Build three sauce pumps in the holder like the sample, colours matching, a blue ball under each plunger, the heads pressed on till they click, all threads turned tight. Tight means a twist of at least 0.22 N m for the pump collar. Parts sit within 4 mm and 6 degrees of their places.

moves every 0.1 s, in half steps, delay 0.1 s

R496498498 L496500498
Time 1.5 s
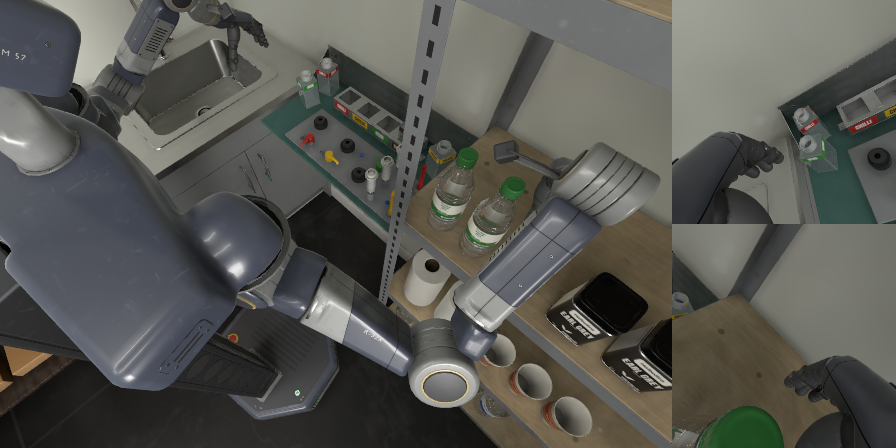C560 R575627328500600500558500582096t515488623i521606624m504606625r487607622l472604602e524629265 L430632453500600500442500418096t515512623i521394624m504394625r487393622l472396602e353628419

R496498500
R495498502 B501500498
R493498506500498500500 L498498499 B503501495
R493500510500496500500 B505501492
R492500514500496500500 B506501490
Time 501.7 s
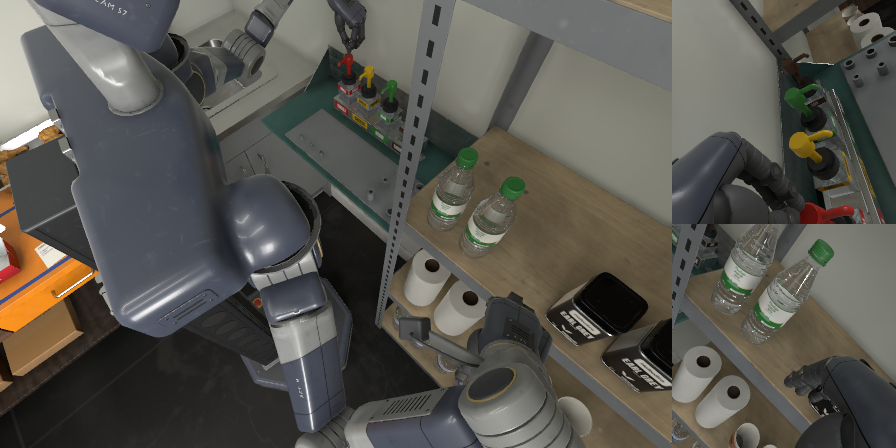C560 R540628273500600500558500581096t515488623i521606624m504606625r487607622l472604602e486639236 L495650482500600500414500551000t515458624i524450625m506450625r490457556l478458551e425631451

Lr500501503l500501503
Lr500501502
hold
L496496498t501497499m500501499
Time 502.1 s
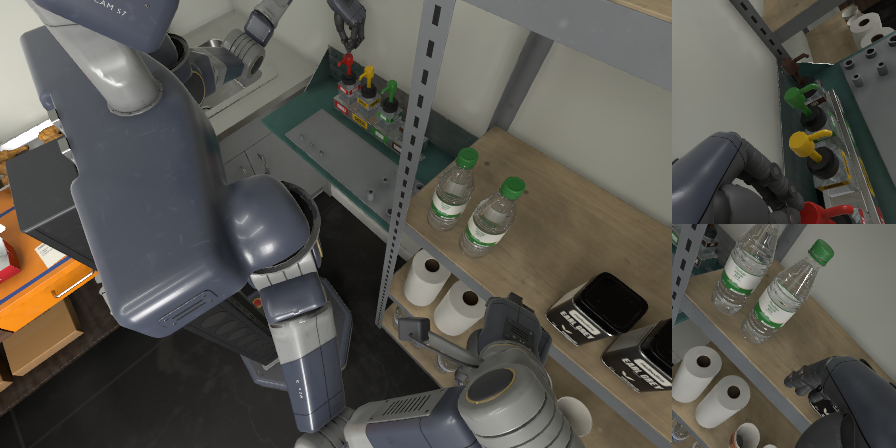C560 R540628273500600500558500581096t515488623i521606624m504606625r487607622l472604602e486639236 L495650483500600500414500551000t515458624i523450625m506450625r490458560l478459554e425631451

L495482496500498500500t500505501i501493501m501492501r500500502l501500501
L491468491500492500500t500520502i502478502m501477502r500501504l501502503
L471466476500474500500t500530501i501465501m500472501r500501505l500500503e463524494
L451470458500452500500t500527499i500473499m500474499r500501505l500500503
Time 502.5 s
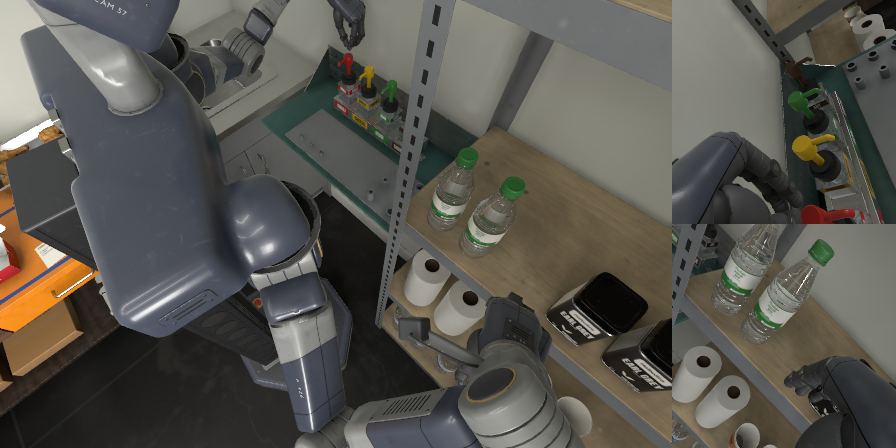C560 R540628273500600500558500581096t515488623i521606624m504606625r487607622l472604602e486639236 L494645481500600500412500547017t515469626i525437627m507436626r490459562l479461556e422632451

L437474445500440500500i499485498r500500502l500500502
L435476440500434500500r500500501
L435476440500432500500e439540475
L439476442500432500500l501500501e426514489
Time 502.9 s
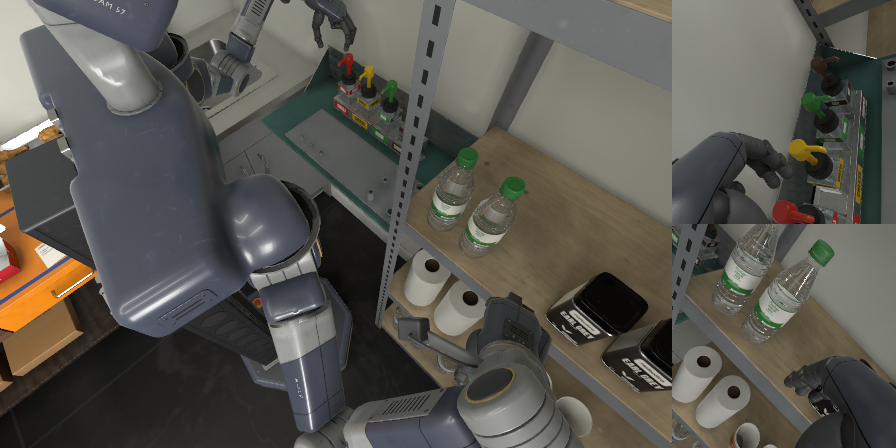C560 R539628273500600500558500581096t515488623i521606624m504606625r487607622l472604602e486639236 L481640470500600501400500502059t515490624i524416625m507416625r490460566l478461559e408645445

L448480450497450501500e433496498
L462486463497472501500e453488503
L478492481499488502500e475490502
L492498494e491496500
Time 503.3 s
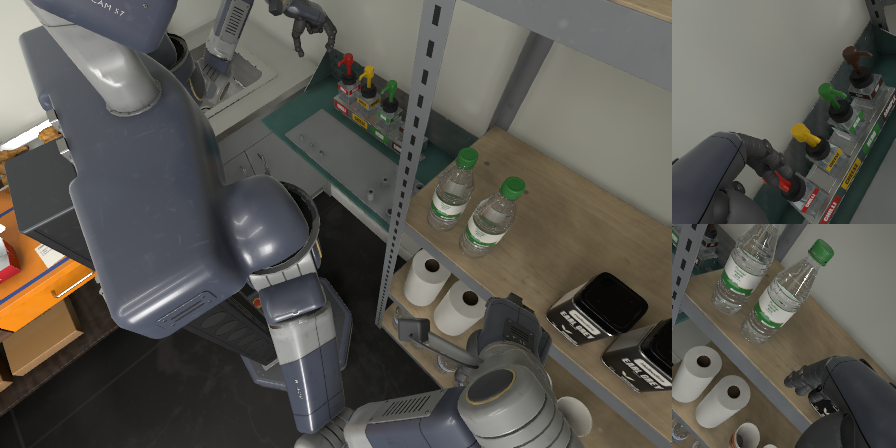C560 R539628273500600500558500581096t515488623i521606624m504606625r487607622l472604602e486639236 L471636460500600501405500470060t515491624i524416625m507416625r490460566l479461559e397644445

Le499498502
hold
hold
hold
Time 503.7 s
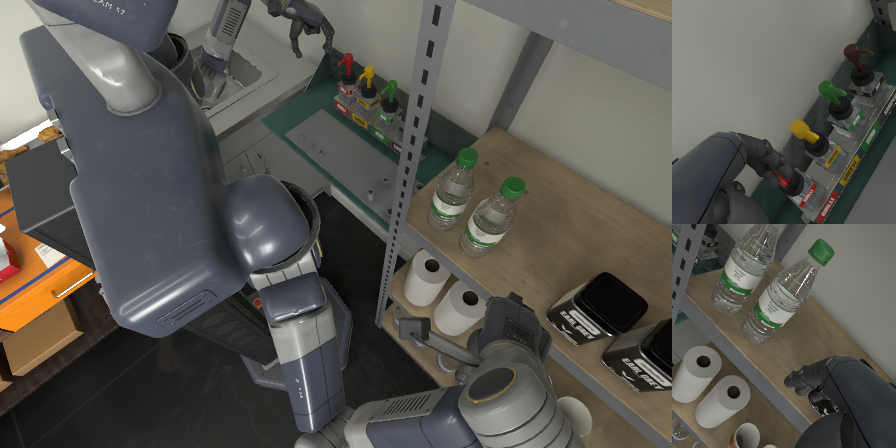C560 R540628273500600500558500582096t515488623i521606624m504606625r487607622l472604602e486639236 L471636460499600500405499470060t515491624i524416625m507416625r490460566l479461559e397644445

hold
hold
hold
hold
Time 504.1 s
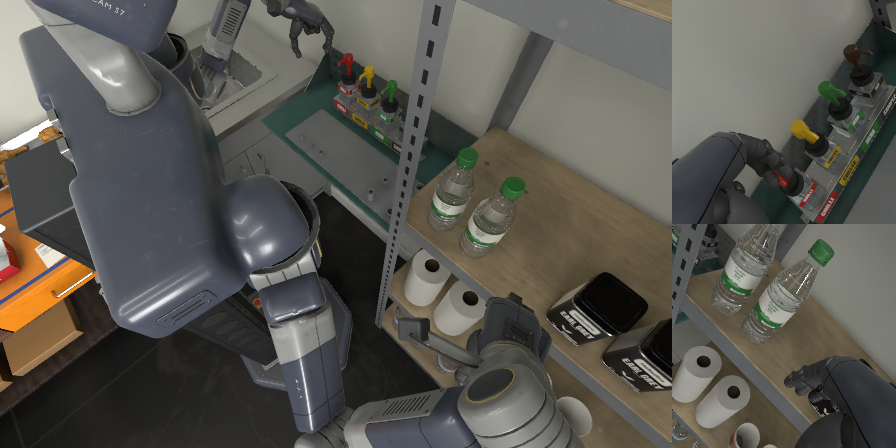C560 R540628273500600500558500581096t515488623i521606624m504606625r487607622l472604602e486639236 L470636460499600500405499470060t515491624i524416625m507416625r490460566l479461559e397643445

hold
hold
hold
hold
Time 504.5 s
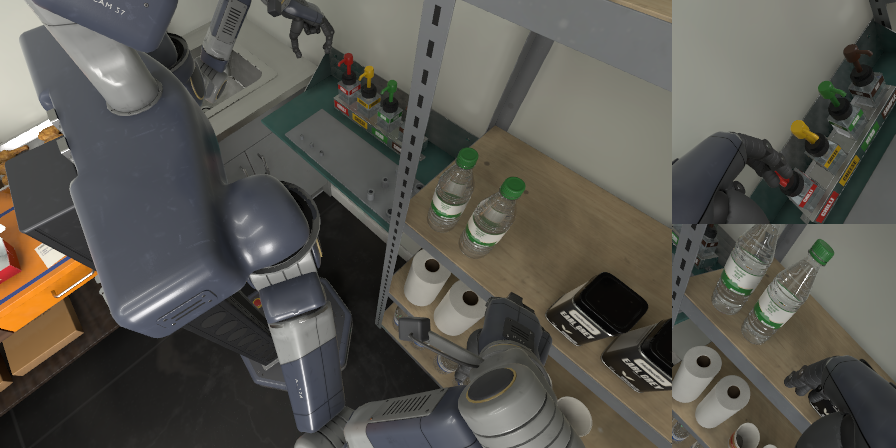C560 R540628273500600500558500581096t515488623i521606624m504606625r487607622l472604602e486639236 L470636460499600500405499470060t515491624i524416625m507416625r490460566l479461559e397644445

hold
hold
hold
hold
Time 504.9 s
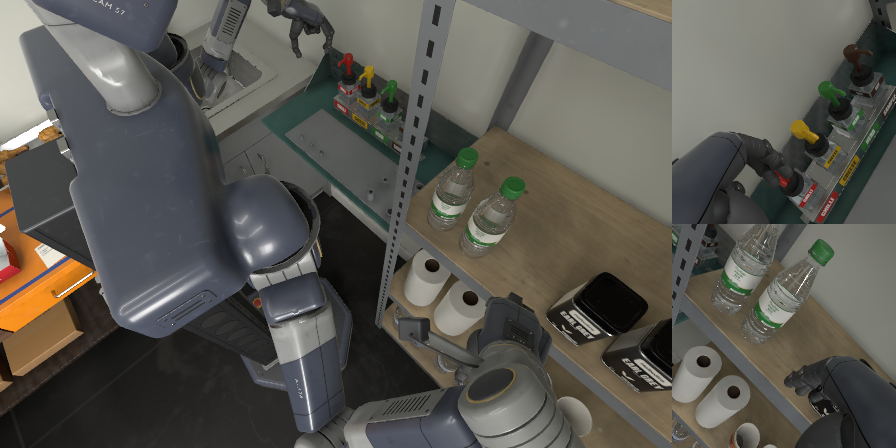C560 R540628273500600500558500581096t515488623i521606624m504606625r487607622l472604602e486639236 L470636460499600500405499470060t515491624i524416625m507416625r490460566l479461559e397644445

done
